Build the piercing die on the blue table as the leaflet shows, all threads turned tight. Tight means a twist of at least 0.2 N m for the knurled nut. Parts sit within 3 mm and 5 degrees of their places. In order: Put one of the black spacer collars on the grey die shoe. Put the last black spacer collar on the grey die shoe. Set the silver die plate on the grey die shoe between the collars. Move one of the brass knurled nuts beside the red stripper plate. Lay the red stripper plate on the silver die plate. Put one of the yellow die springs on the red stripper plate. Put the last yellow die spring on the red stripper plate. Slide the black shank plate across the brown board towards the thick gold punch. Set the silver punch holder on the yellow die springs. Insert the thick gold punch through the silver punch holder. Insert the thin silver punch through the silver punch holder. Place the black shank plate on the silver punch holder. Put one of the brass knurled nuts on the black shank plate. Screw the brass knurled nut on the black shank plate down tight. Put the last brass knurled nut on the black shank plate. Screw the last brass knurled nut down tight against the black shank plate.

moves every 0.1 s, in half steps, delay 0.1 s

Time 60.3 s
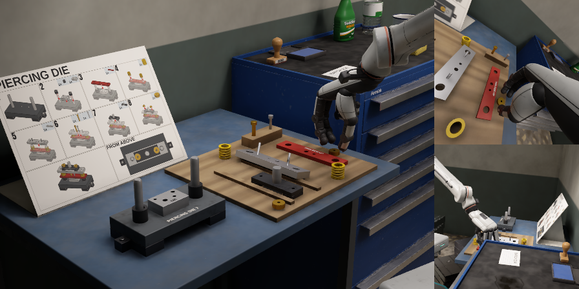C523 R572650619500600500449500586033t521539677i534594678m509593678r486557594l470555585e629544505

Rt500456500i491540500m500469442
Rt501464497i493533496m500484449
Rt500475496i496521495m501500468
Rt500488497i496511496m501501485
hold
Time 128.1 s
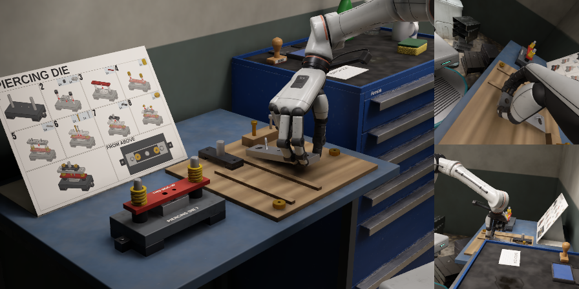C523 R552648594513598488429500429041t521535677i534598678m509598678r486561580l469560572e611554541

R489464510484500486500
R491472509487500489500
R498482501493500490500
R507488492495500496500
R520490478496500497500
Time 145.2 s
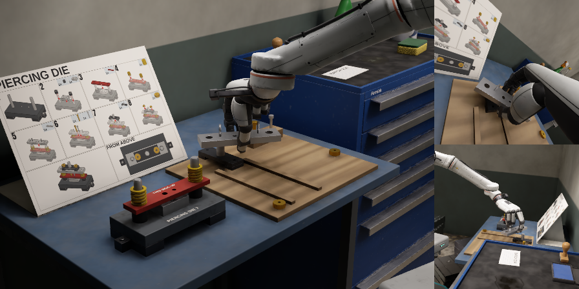C523 R512639603494596527480472594043t521534676i533598678m508599677r486560580l469560572e613546512

R484432461500490500500
R476448449500488500500
R471462441500484500500
R468474433500482500500
R467478432500482500500
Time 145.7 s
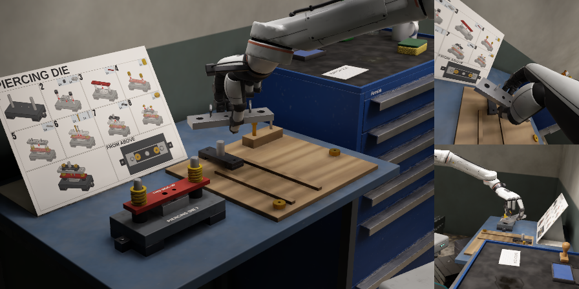C523 R506625591492596526471472592043t522534676i533598678m508599677r486560580l469560572e619545508

R467484432498482501500
R467484432498482501500t502533490m500485495r499501499
R468482431498484501500
R467482432498484501500
R467482432498482501500
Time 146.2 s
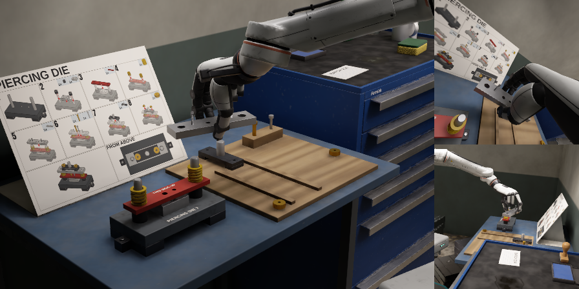C523 R496622572488596525457472586043t521534676i534598678m509599678r485561579l469560572e621544506

R468482433498482501500
R468482433499482503500
R468484433499482503500
R467484432500482500500
R467482432500484500500
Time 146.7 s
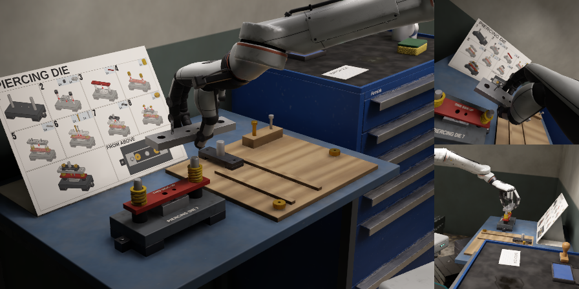C523 R486619554483596523443472577043t521534676i534598678m509599678r485561579l469560572e620544505

R468488433498484501500
R471496441498486501500
R480512457498490501500
R488524472
R496526488498498501500
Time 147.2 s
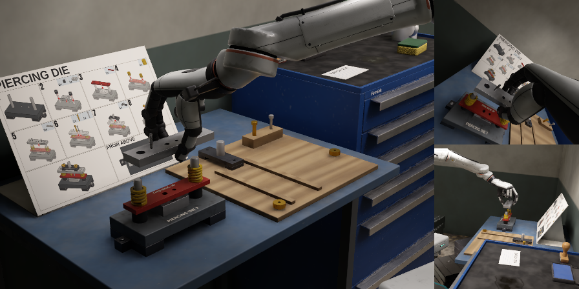C523 R477620537481596521433472569043t521534676i534598678m509599678r485561579l469560572e616545504

R500518496
R504504498
hold
hold
R502494499500502500500
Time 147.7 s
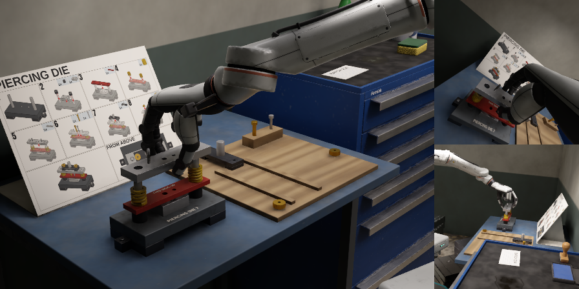C523 R476625535481596520433472569043t521534676i534598678m509599678r485561579l469560572e615545504

R499498498499504498500
R499500498
R502498499
hold
hold
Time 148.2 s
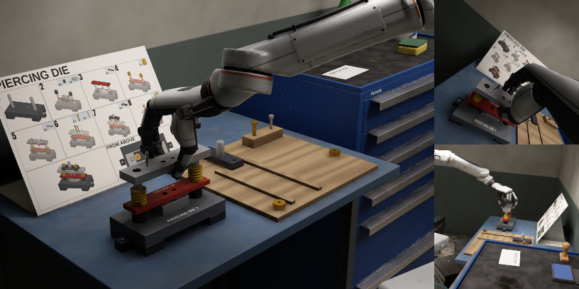C523 R476627535482596520434473570043t521534676i534598678m509599678r485561579l469560572e613545504

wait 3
R504494498
hold
hold
R503494501
hold
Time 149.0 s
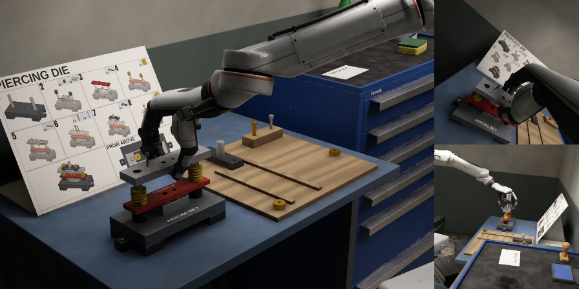C523 R476627535482596520434473570043t521534676i534598678m509599678r485561579l469560572e613545504

hold
R504492498
hold
R504494498
hold
R502494499
hold
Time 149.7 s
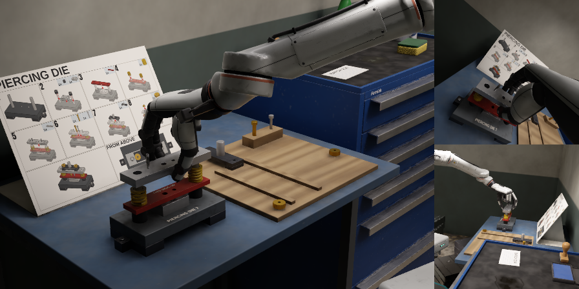C523 R476628535482596520434473570043t521534676i534598678m509599678r485561579l469560572e613546504

hold
R504494500
hold
hold
R502492499
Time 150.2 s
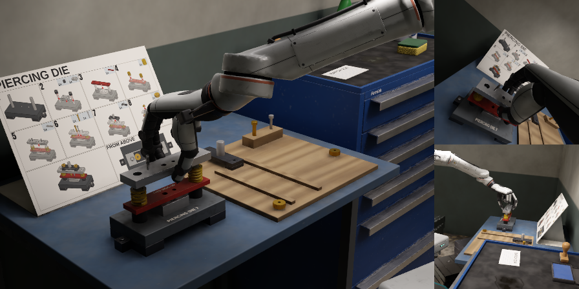C523 R476629535482596520434473570043t521534676i534598678m509599678r485561579l469560572e613546504

hold
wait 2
R504504498
R504516498
R504512498t504533490
R504498500
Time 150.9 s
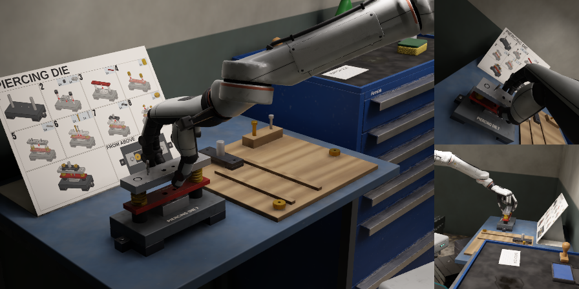C523 R476632535482596520434474570043t521534676i534598678m509599678r485561579l469560572e612546504

hold
hold
R502498499t502525494i499487497m499488496
Rt501509498i500496499m500496499
Rt500499500i500501500m500501500l500500501
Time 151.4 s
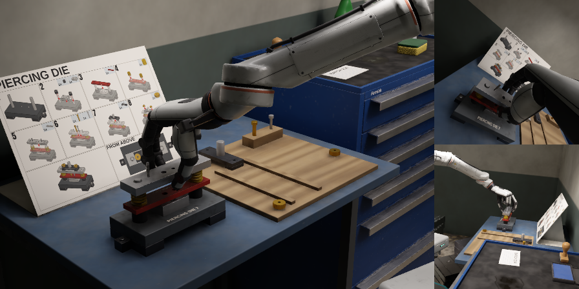C523 R476632535482596520434473570043t521534676i534598678m509599678r485561579l469560572e611546504

Rt500499500m500501500l500500501
Rt500499500i500502500m500502500l501500500
Rt500499500i500502500m500502500l501500500
Rt500495500i500506500m500506500r500499502l501499501
Rt500493500i500507500m500507500r500500505l500499502
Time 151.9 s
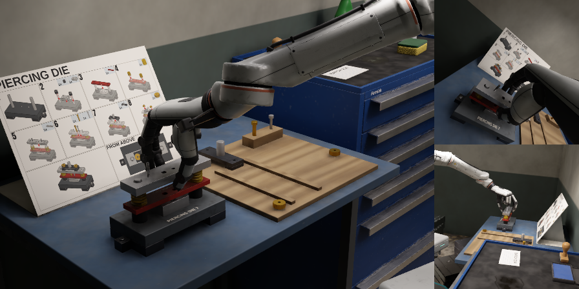C523 R476632535482596520434473570050t521531677i534601678m509602678r485561579l469560572e611546504

Rt500495500m500504500r500498505l501498504
Rt500498500i500502500r500497509l501497508
R503498501l501499505
R503488501r500501505l500500502
R503476501t500501500r500500503l501500502
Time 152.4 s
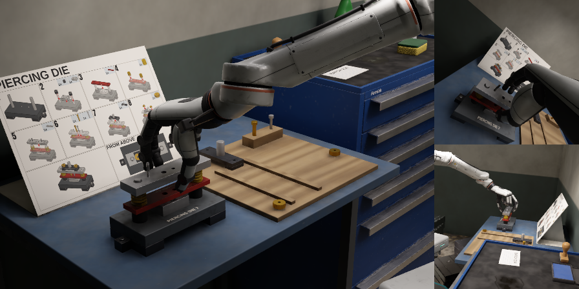C523 R476632535482596520434473570061t521525677i534608678m509607678r485557590l469557580e611546504

R503464501r500500503l500500502
R502460499l500500502
R502474499r500499502l500500502
R502492499
R501500502
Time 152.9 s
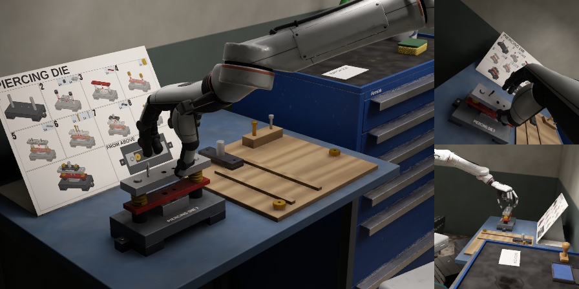C523 R476624535482596520434473570060t521526677i534607678m509607678r486557594l469556583e614545504

Rl501499501
R503498501
Rl501499501
hold
R503500501
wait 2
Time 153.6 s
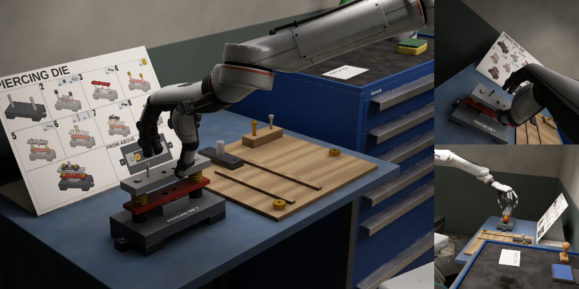C523 R476625535482596520434473570060t521526677i534607678m509607678r486557594l470555585e613545504

hold
R504474503t500506500i500493500m500494500
R508452511t500511500i500487500m500488500
R519444537497500499500t500512500i500486500m500488500
R532454565t500511500i500493500m500489500
R540476585496500497500t500503500i500494500m500494500
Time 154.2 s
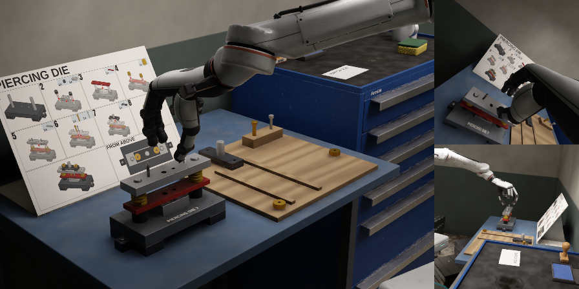C523 R478617538482597519434474570039t521535677i534596679m509597678r486557594l470555585e617545504

R545498594495500496500t500503500
R545512596495500496500t500502499i499496499m500498499r500500499
R547512595495502496500t501508498i499496498m500496498r500501497l500501498
R548512597495502494500t500501500i500500499m500499500r500501500l501500500
R545510596495500496500t500503500i500499500m500498500r500500499l500500499
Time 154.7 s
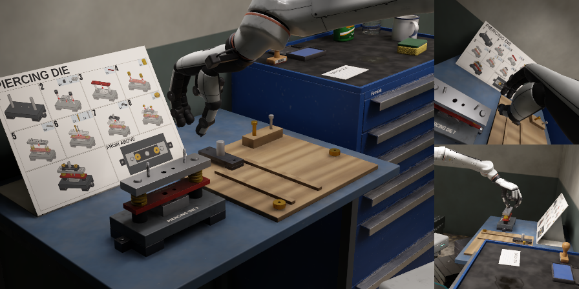C523 R489616563486598514432480571024t522543676i533588678m509589677r486557593l470555584e623544506

R545512596495502496500t500505499i500498500m500497500r500500496l501501497
R548512597495502496500t500499501i500502501m500502501r500500501l500500501
R547512595495500496500m500503501r500500502
R546510593497500495500l500500502
R545510596496502493500l500500501
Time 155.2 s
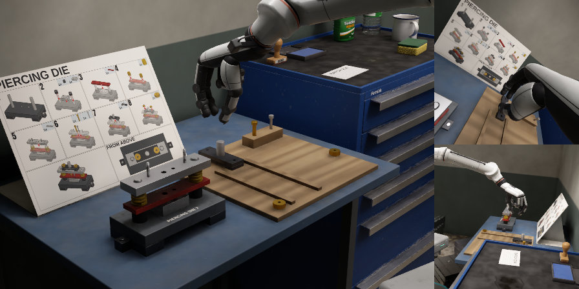C523 R501620590491599508432488572024t522544677i533589678m509589678r486557593l470556584e620545510

R545512596496502493500
R547512595495502496500
R547512595495502496500
R547512595497500495500
R545516591497500495500
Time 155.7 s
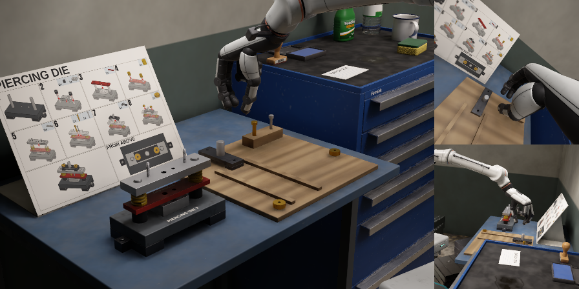C523 R512623613496600503432495573026t522543677i534590678m509590678r486557594l469556585e614547520

R543526586498502496500
R536540574499502498500
R522548543
R511544517502500499500
R504526503
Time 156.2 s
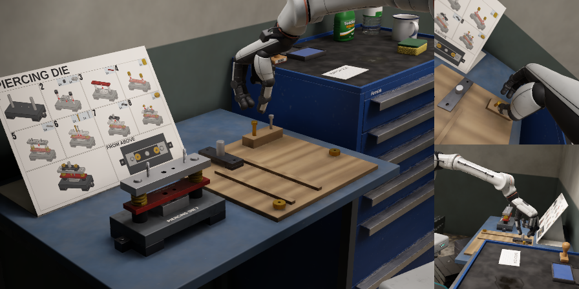C523 R523633637500600499432500573026t522543677i534590678m509590678r486557594l469556585e609551533

hold
hold
hold
hold
hold
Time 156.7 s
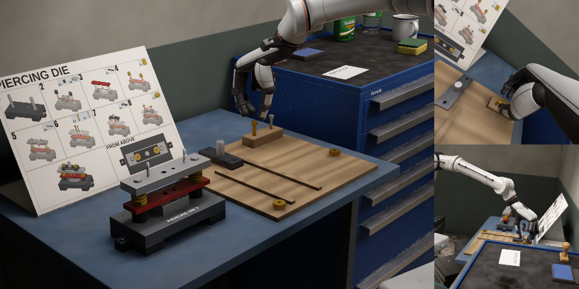C523 R524637638500600500432500573026t522543677i534590678m509590678r486557594l469556585e609552534

R501498497
hold
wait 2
R502510499
R502524499
R502530499
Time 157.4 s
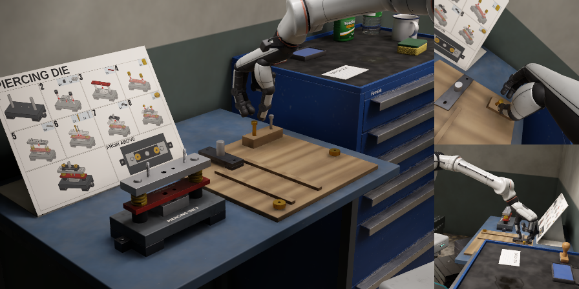C523 R523637637500600500432500573026t522543677i534590678m509590678r486557594l469556585e609552534

R504524498
R504512498
R502502499
hold
R502498499
Rt500505500i500496500m500497500
Rt500507500i500494500m500494500
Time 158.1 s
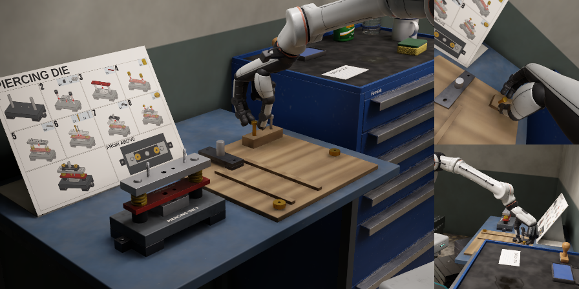C523 R523643637500600500432500573026t522543677i534590678m509590678r486557594l469556585e608552535

Ri500494500
Rt500506500i500494500m500494500
Rt500506500i500494500m500494500
Rt500506500i500494500m500494500
Rt500501499i500494499m500499499
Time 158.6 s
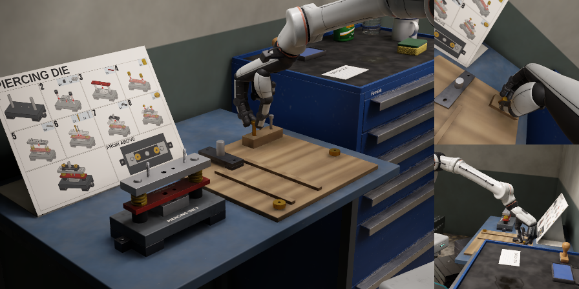C523 R523643637500600500432500573009t522552677i534582679m509582679r486557594l469556585e608552535

Rt500505498i500498499m500498498
Rt500509497i499498499m500496498r500500497l501500498
Rt501510497r500500496l501501496
Ri499497499r500500496
Rt500508498r500500496l501501496
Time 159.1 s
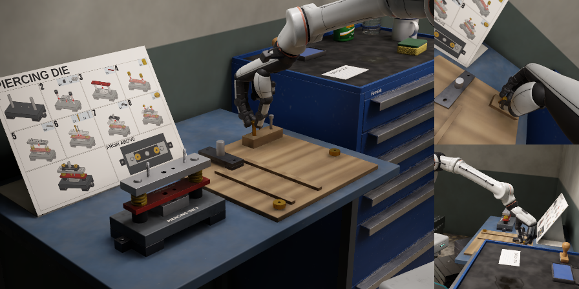C523 R523643637500600500432500573006t522553677i534580678m509581678r486557592l470556583e608552535

Ri499496498m500495498r500500496l501501497
Rr500501496l501501497
Rr500501496l500501497
Rt500509497r500501496l500501497
R504496498r500501496l500501497
